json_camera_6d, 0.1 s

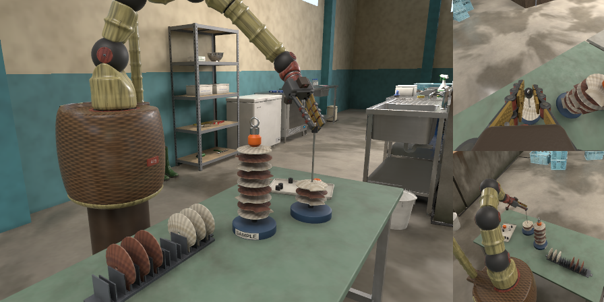R 289 -92 1069, 26 84 -47, -93 9 -35, 19. Base. Camera 490, -2 -97 -24
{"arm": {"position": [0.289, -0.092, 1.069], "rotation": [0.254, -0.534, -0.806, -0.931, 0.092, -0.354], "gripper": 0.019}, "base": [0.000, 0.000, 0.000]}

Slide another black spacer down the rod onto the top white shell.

{"arm": {"position": [0.289, -0.039, 1.082], "rotation": [0.255, -0.535, -0.805, -0.930, 0.093, -0.357], "gripper": 0.009}, "base": [0.000, 0.000, 0.000]}
